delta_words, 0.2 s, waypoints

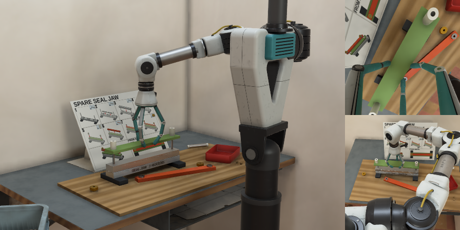R -98 541 1940, 0 100 0, 67 0 -74, 57, tips 0 -45 199, 26 16 198, -25 16 198. Base. Camera 674, 0 22 98, 100 0 0

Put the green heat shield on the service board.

R up 51 tipaway 0 close 16t500524496i498482497m502482497
